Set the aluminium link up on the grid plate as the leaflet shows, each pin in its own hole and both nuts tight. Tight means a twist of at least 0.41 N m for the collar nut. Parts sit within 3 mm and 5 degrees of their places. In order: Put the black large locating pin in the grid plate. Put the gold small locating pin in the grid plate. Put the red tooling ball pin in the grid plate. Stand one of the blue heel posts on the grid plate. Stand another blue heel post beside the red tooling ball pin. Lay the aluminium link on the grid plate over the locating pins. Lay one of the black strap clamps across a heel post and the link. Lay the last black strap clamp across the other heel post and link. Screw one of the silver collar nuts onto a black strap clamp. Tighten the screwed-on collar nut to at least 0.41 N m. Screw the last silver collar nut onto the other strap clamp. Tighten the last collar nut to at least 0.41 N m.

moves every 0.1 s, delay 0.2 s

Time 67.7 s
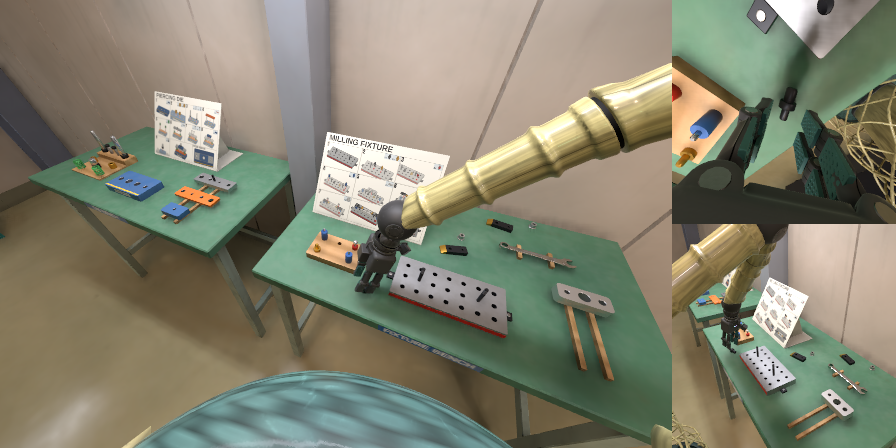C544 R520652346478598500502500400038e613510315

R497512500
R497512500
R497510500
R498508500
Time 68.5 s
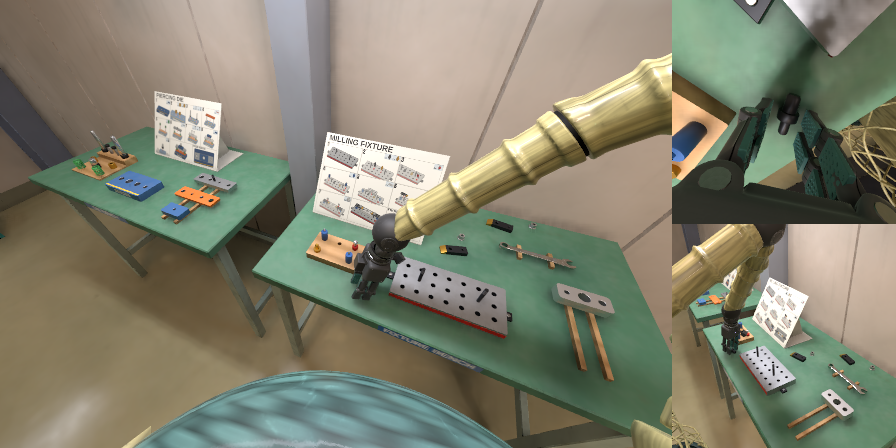C544 R519660346478598500502500400038e608513320

hold
hold
hold
hold
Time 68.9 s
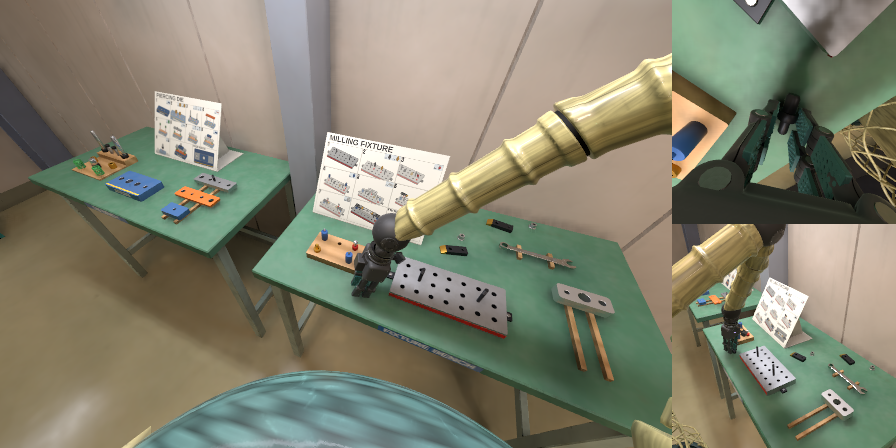C544 R519660346478598500502500400022e608513320

hold
R499501500500500496490
R498501500500500491500
R496502500500500489500
R496502500501500490500
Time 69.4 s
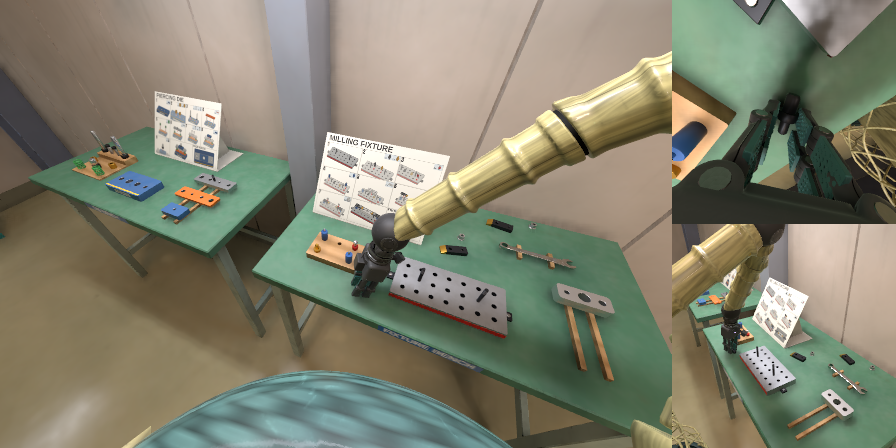C544 R518660346482598500502500400022e601510322

R499501500501500492500
R500501500500500494500e482497503
R500501500500500496500
R499500500500500498500
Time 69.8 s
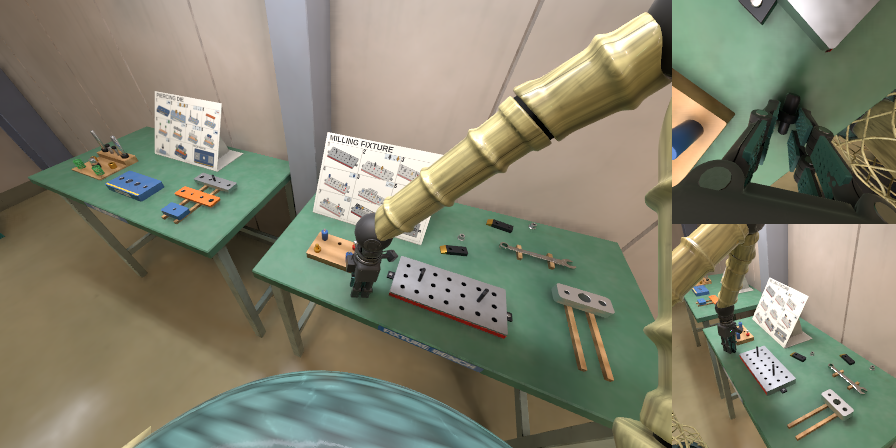C544 R518660346497600500502500400022e589506323

R499500500
R500500500500500500516
hold
hold
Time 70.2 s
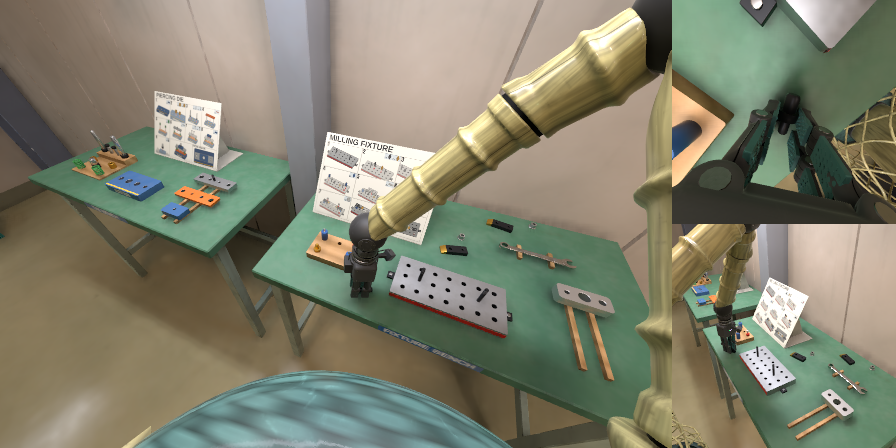C544 R517660346499600500502500400022e587505324

R499500500
hold
hold
hold
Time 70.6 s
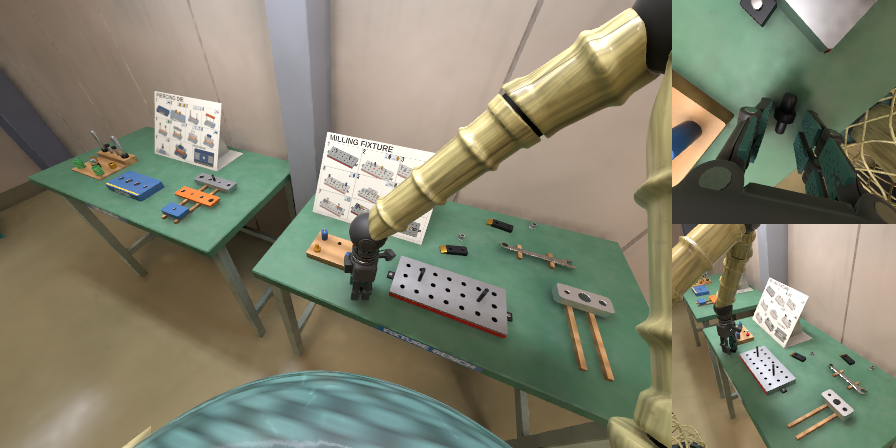C544 R517660346498600500502500400038e587505324

hold
R504500503
R508500505
R512501504500500502500
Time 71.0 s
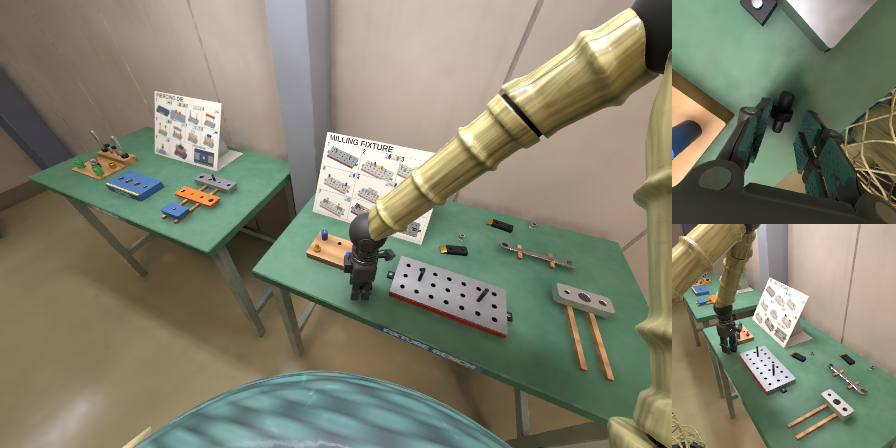C544 R518660346498600500502500400038e588506324

R514501502500500503500
R514501501500500503500
R511501500500499503500
R506500500
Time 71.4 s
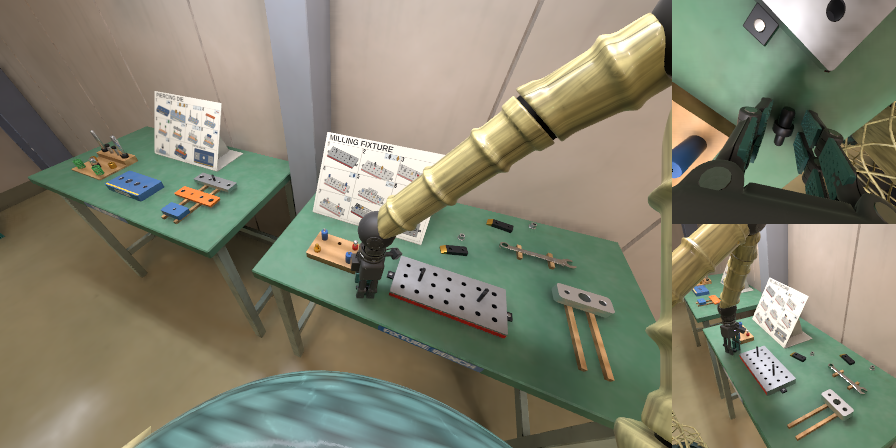C544 R523661348496600500502500400038e595507322

hold
hold
R499500500500500500477
hold
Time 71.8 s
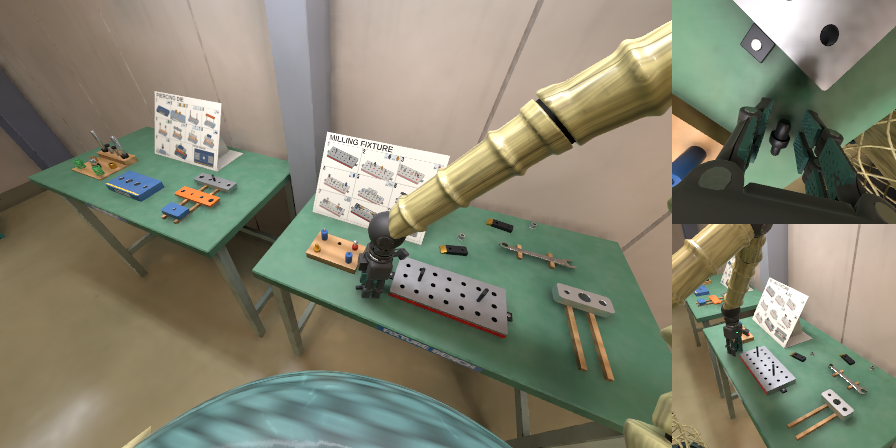C544 R525661348493600500503500400038e598507321

hold
hold
hold
hold
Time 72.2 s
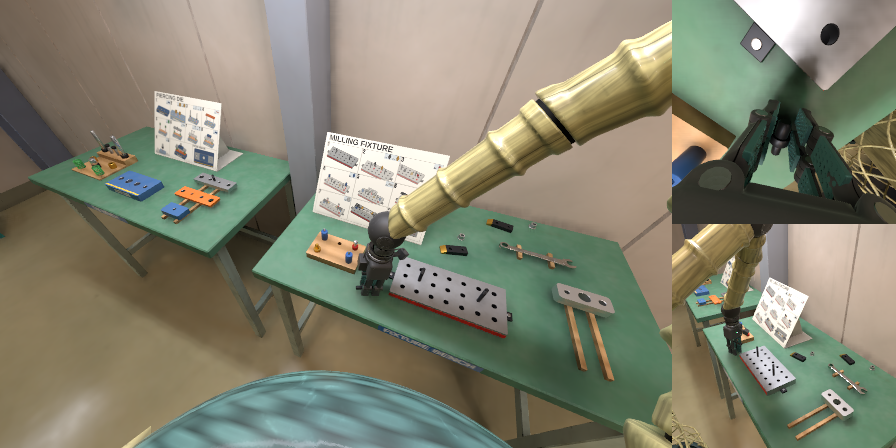C544 R525661348493600500503500400022e598508321

R500498500500500500490
R500493500e505497500
R500487500e504490501
R500481500e501482501
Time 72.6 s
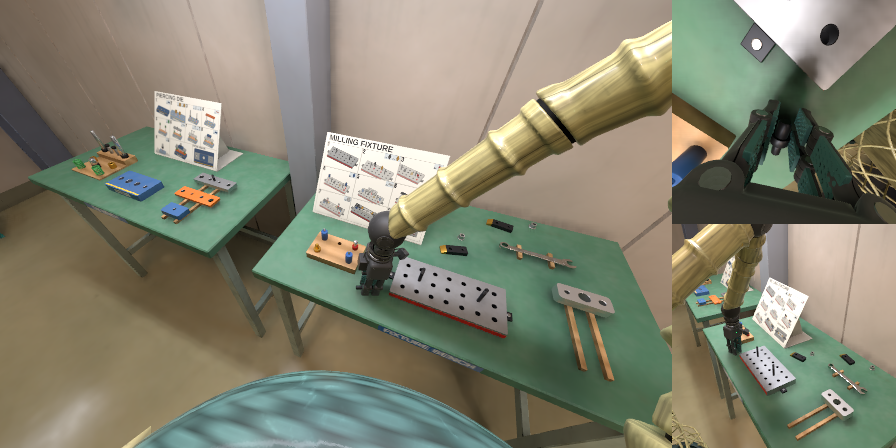C544 R525660348493600500503500400022e599508321

R499476500e501477499
R499472500e502475497
R500474499e502476497
R500478500e501479499
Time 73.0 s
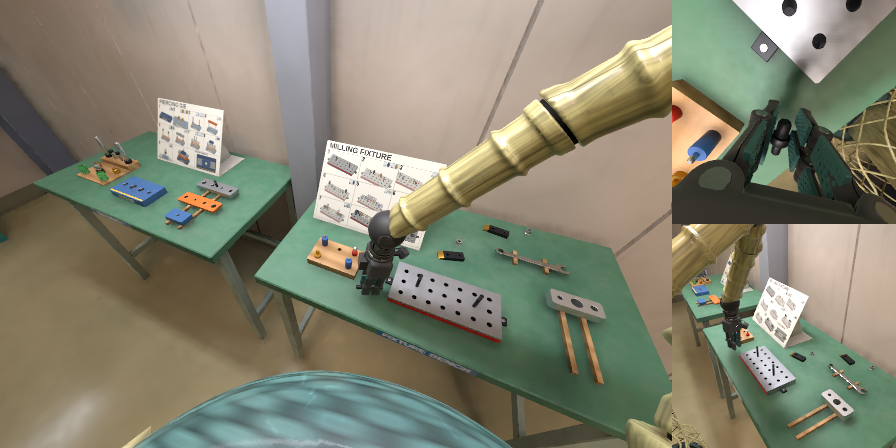C544 R525659348493600500503500400022e600508320

R500480500e500480500
R499480500e500480500
R499480500e500480500
R500480500e500481501
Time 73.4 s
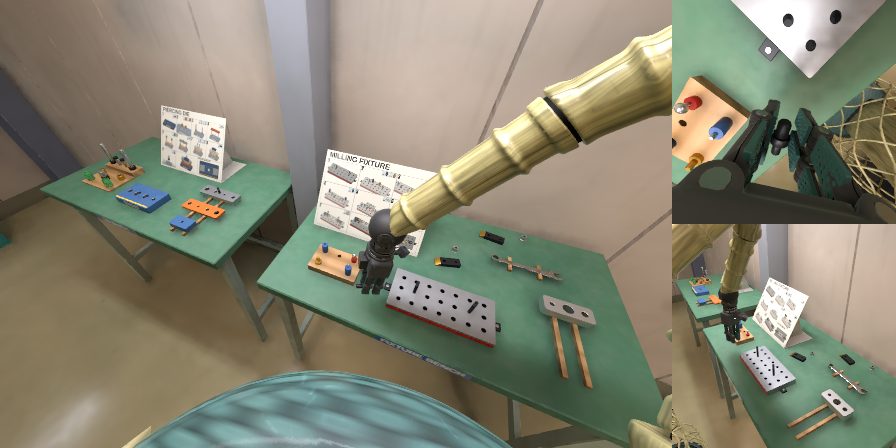C544 R525659348493600500503500400022e600507320

R500479500e500479500
R500479500e500479500
R500480500e500480500
R500483500e499482502
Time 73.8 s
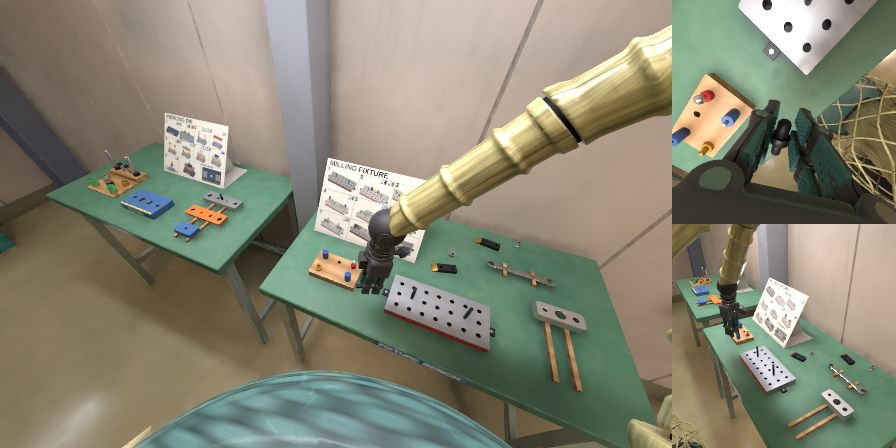C544 R525659348493600500503500400022e600507320

R500488500e497485504
Re498493503
R499499500
hold
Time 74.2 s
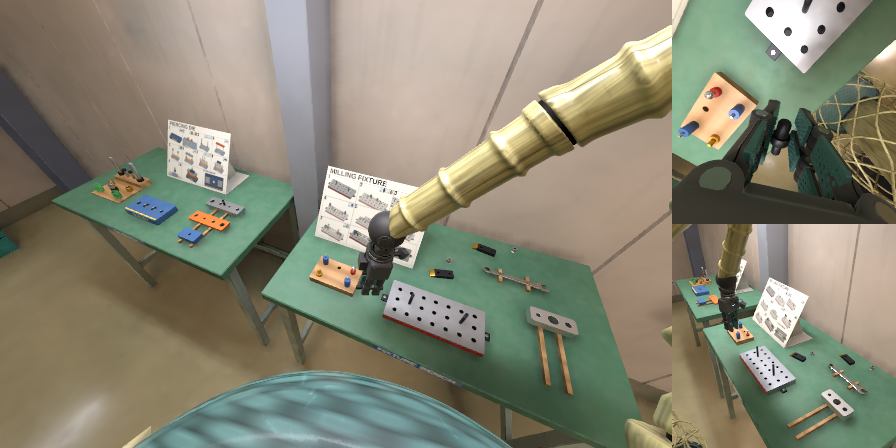C544 R526661348493600500503500400022e599509321

hold
hold
R503500499503498498500
R508501499506495496500
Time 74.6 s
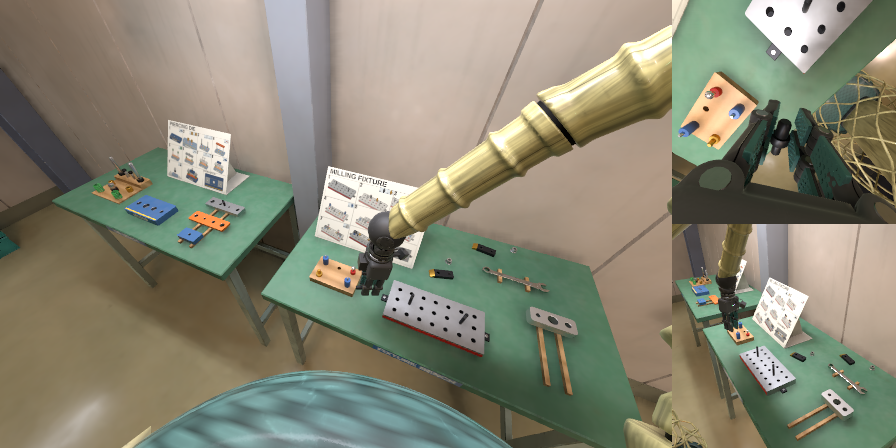C544 R525661348493600500503500400022e599508321

R511502499510493493500
R514502498512491491500e455475496
R515502498513490490500e463483497
R516503499512490490500e477494500
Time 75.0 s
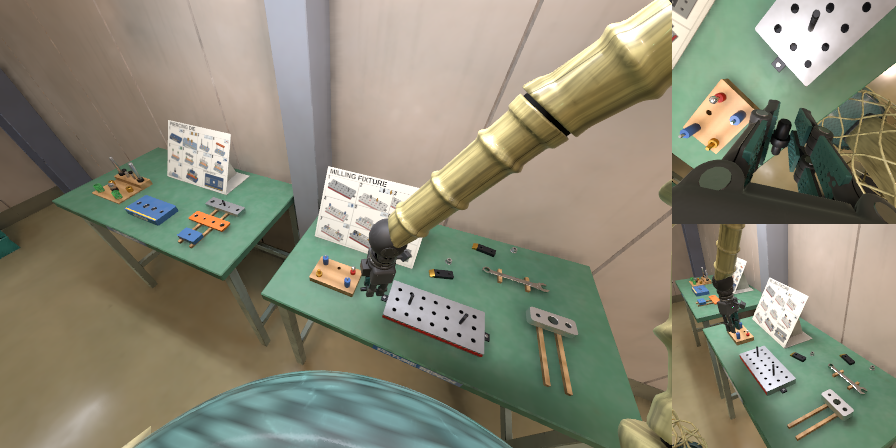C544 R530662348502599513514513402022e585500320

R518503499512490489500e488502504
R517503499512490488500e493507507
R515503499512490487500e491509510
R515502499512491487500e487510511
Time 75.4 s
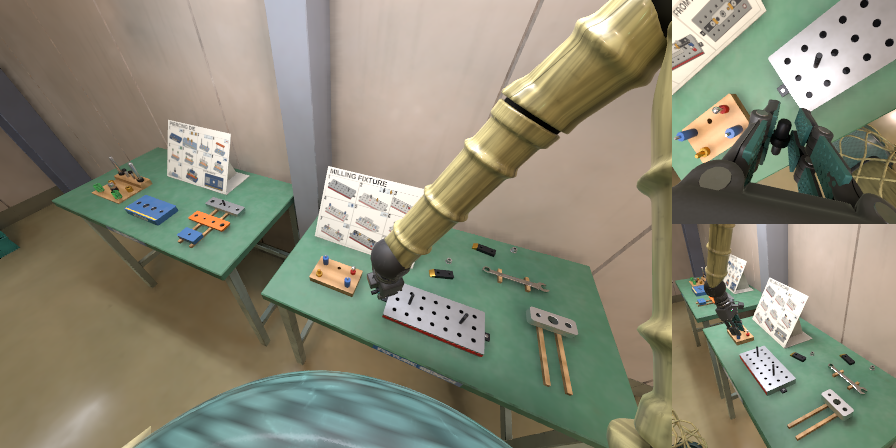C544 R538663347515593535534528410022e578499321

R516502499512491487500e482511511
R516503499511491486500e477513513
R516503499511492486500e472514514
R516502499511492485500e468516515
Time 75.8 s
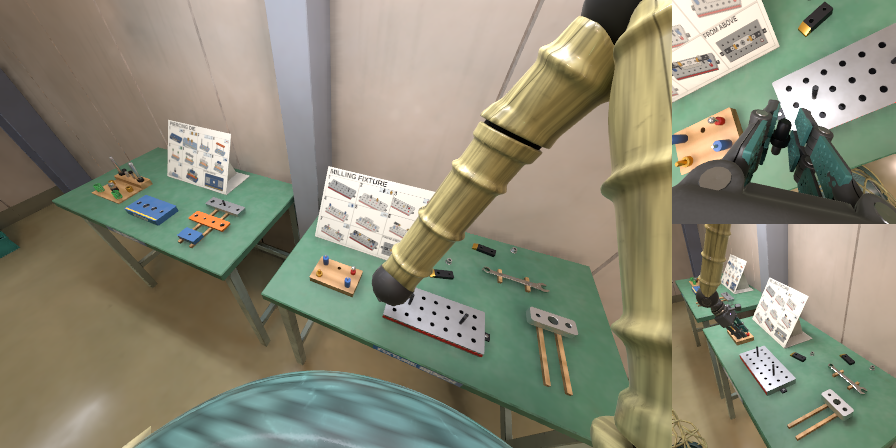C544 R544665347525583550550534420022e572504326

R515502498510493485500e465519514
R516502499510493484500e464523515
R516502499510494484500e482531518
R516503499510494483500e490536520
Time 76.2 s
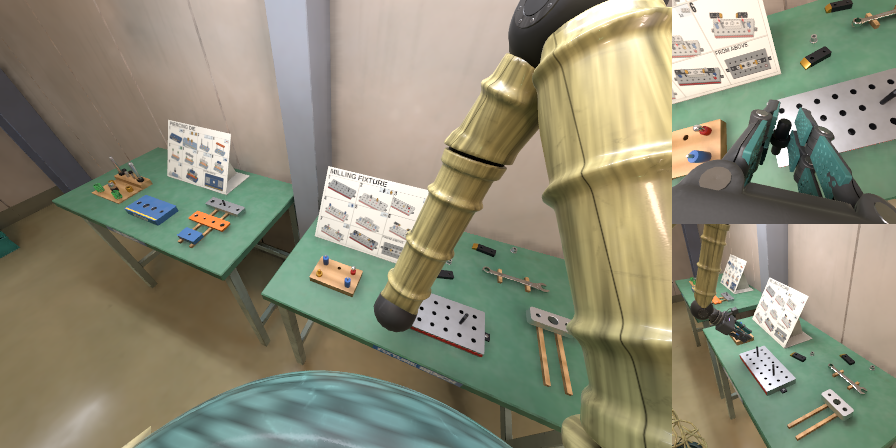C544 R551666347534567565566533432022e558511332

R517503499510495483500e496540520
R517503498510496483500e494542519
R516502498510496483500e500544518
R515502498509496482500e495543516
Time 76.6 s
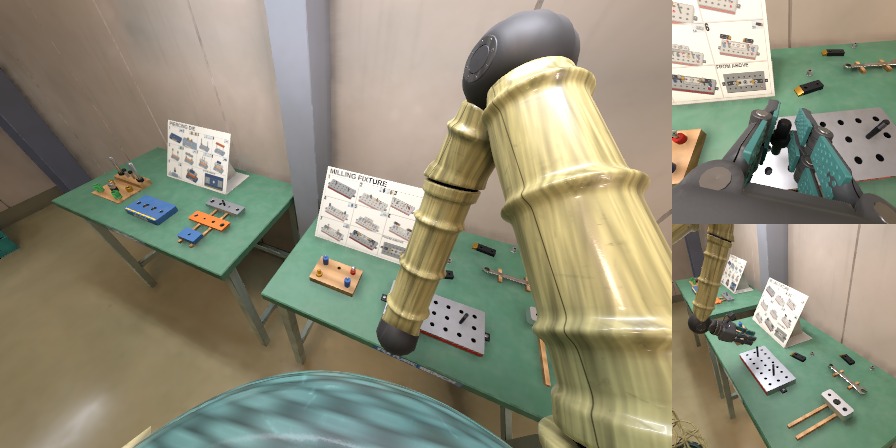C544 R559667346543545578579523443022e556527340

R516503498509497482500e483541514
R515502498509498482500e475540511
R511502498509499482500
R509503499509500483500
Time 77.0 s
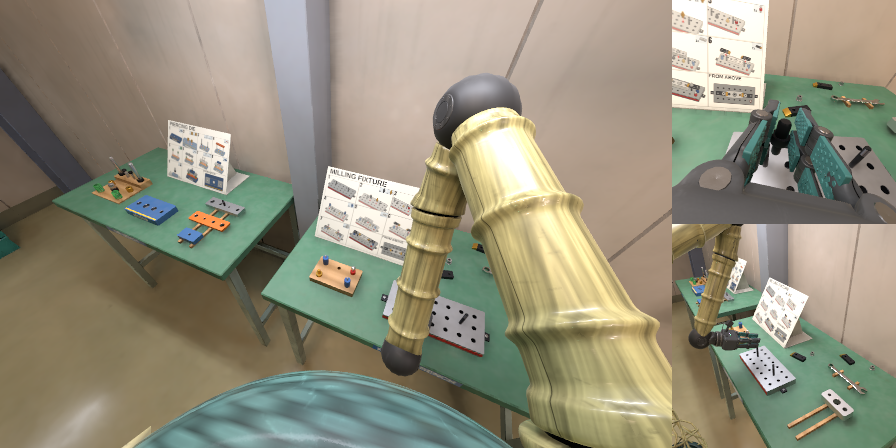C544 R564668345547526584585511449022e550544346

R510507499507500487500
R510512499504500492500
R507519498e501529504
R504523498e505527504
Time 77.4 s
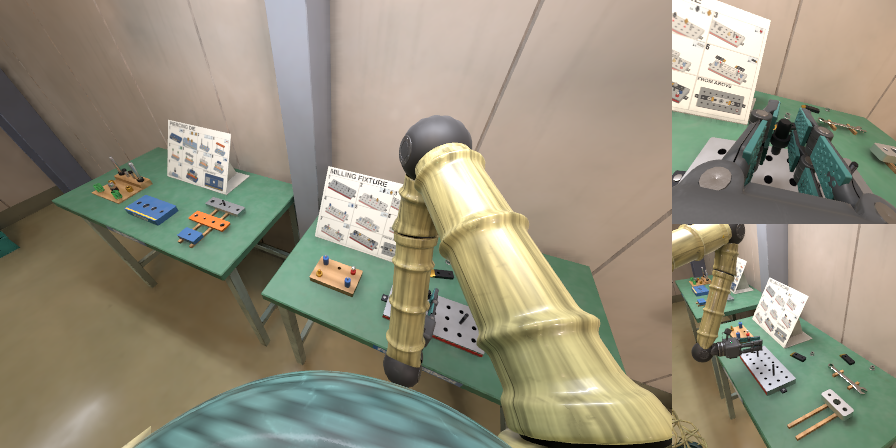C544 R569672345550507586587500450022e543558349

R502522499e503523503
R500518500e502518502
R500510500e501510501
R500503499
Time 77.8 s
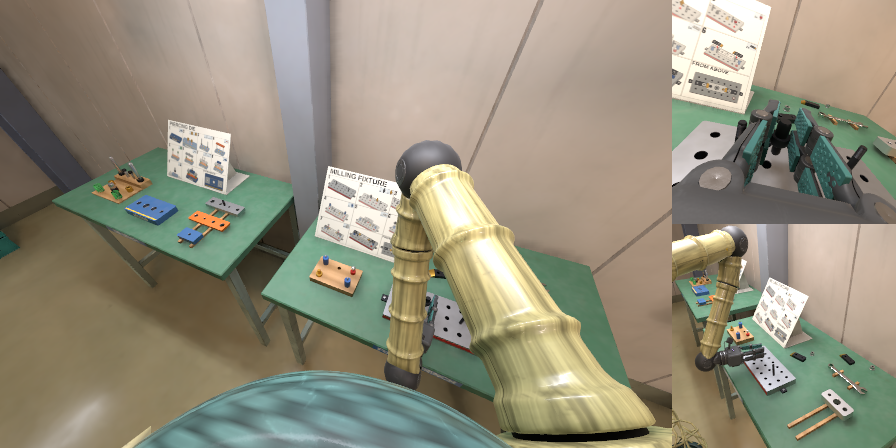C544 R570681345550507586586500450022e544569350

hold
hold
hold
R499501501
R498503501
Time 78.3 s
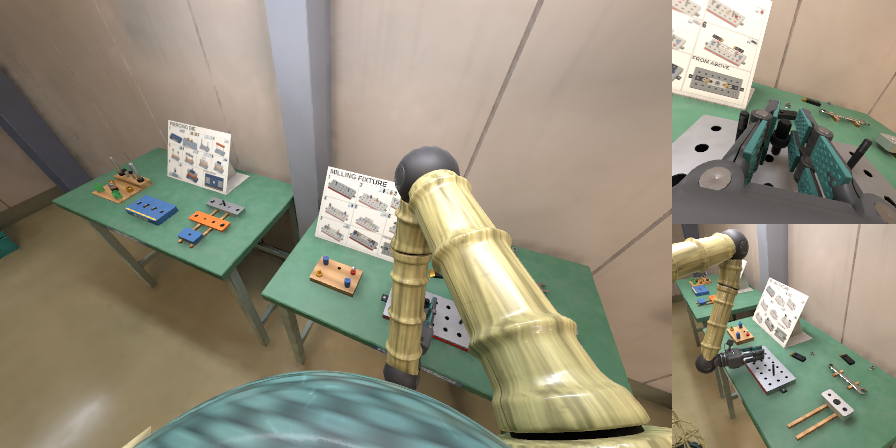C544 R570682345550508586587500450022e544570350

R497505501
R497505501
R498504501
R499503500
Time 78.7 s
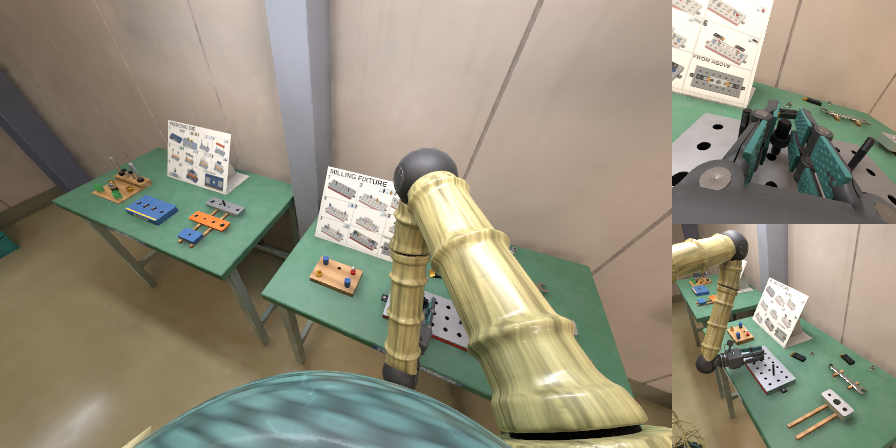C544 R569683345550507586586500450022e543572350

R500503499
R500504499
R500504500
R500503500
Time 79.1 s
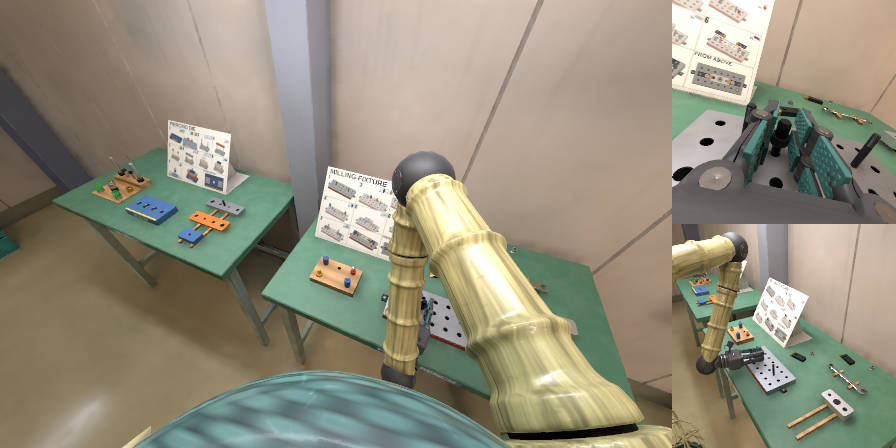C544 R568685345550507586586500450022e543573350

R500501500
hold
R499500500
hold
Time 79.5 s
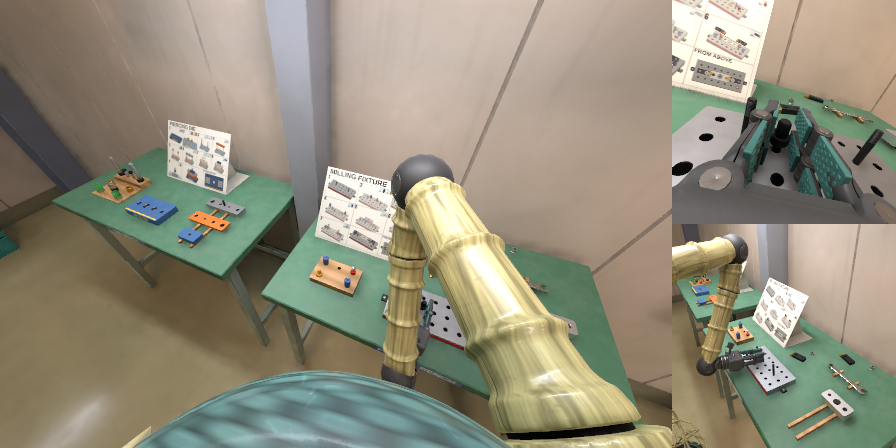C544 R568686345550508586586500450022e543574350

R500500500501500500500
hold
R500501500
R500504500
R500505500500500500510
hold
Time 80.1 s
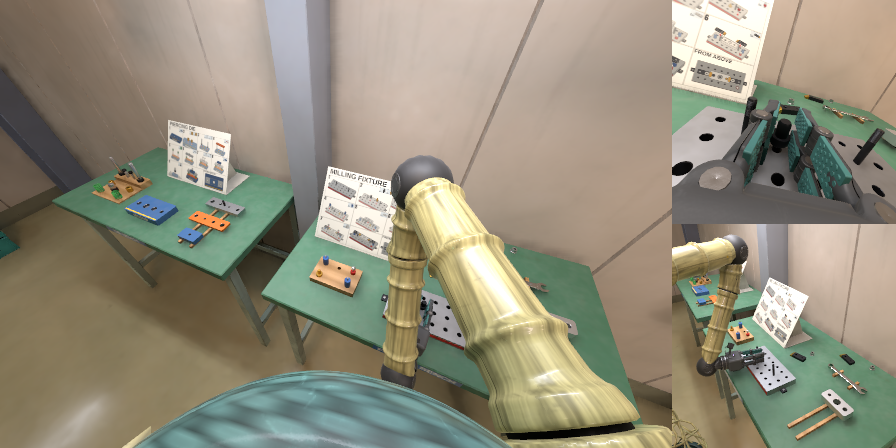C544 R569687345550507586586500450022e543575350

hold
hold
R499497499
R499492500e503492500
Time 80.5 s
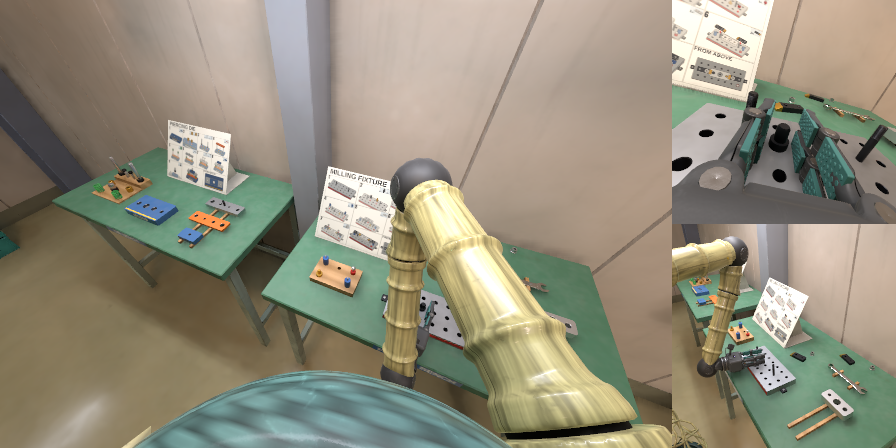C544 R569688345550507586586500450032e543576350

R500486500e502485500
R501483500e501481500
R500482500e501482499
R499485500
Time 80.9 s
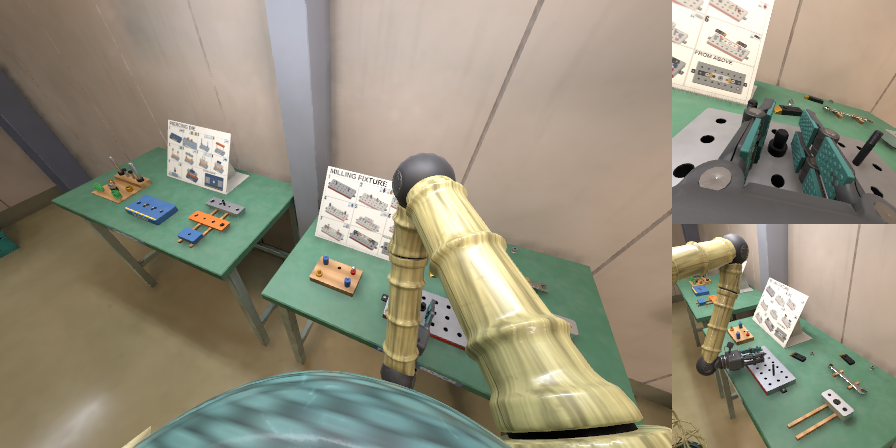C544 R568683345550507586586500450032e543570350

R500490500
R500496500
hold
hold
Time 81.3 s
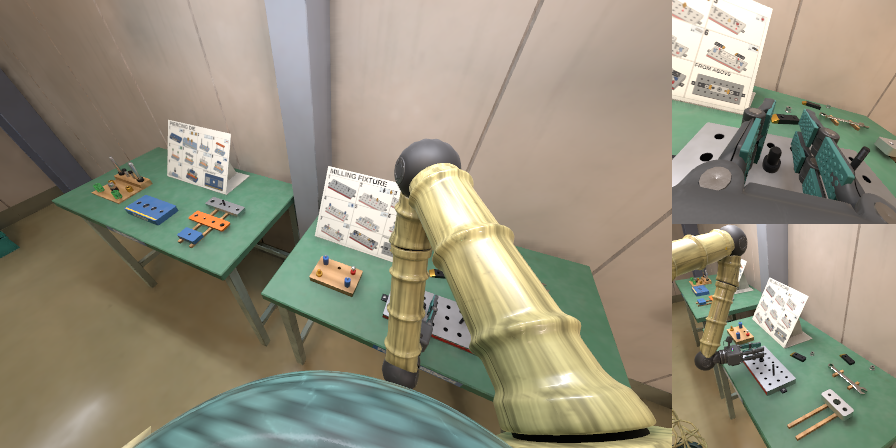C544 R569678345550507586587500450032e543566350

R500494500495500503500
R500488500490500506500
R498482500485500509500e515443490
R495480500482501511507e524430485
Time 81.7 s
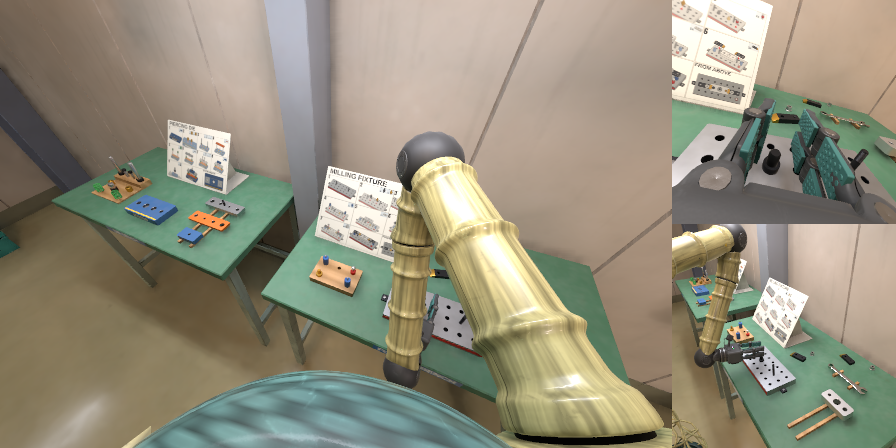C544 R569675345550515585586500450032e544558348

R490482503485503512500e537434484
R483486507490506513500e538450484
R476492511496512514500e529470488
R469497514501517515500e522487494
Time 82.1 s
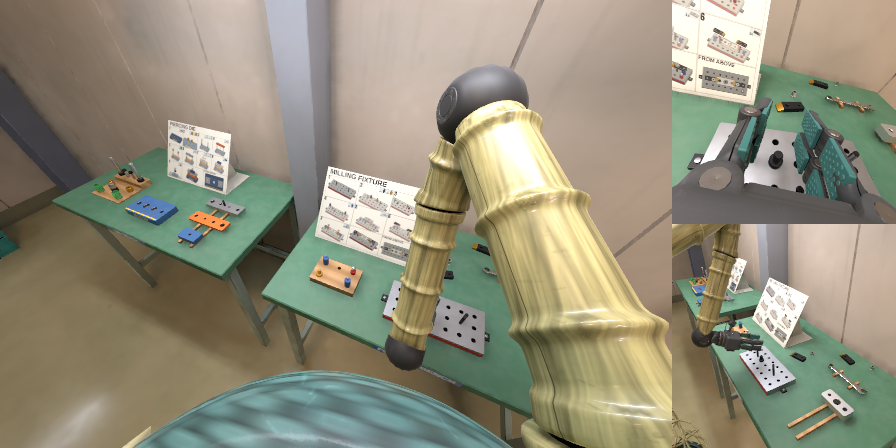C544 R564668347549541577584504445039e557532342

R463500517503520516500e519498498
R460500518503521517500e518502500
R459501518502521518500e519505501
R458501518500520518500e519508501
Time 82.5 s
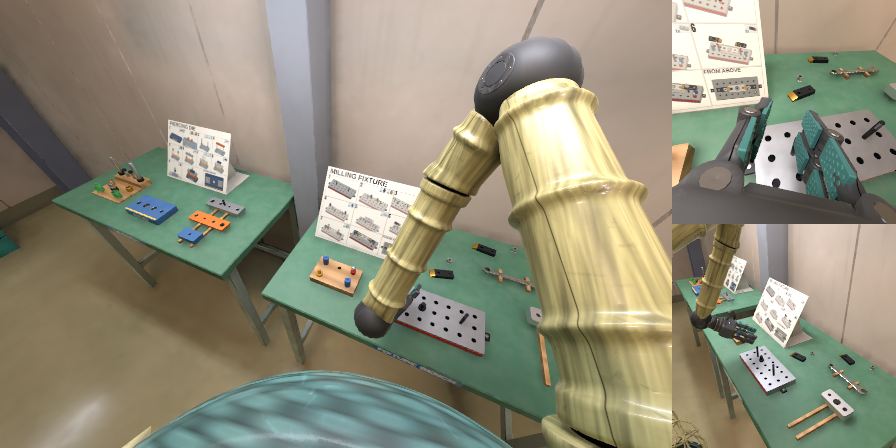C544 R549667354558552563561524424039e566530341

R458502518499519518500e519511502
R458502519498518519500e520512502
R458501519497518520500e520514502
R458501518496518521500e521516502
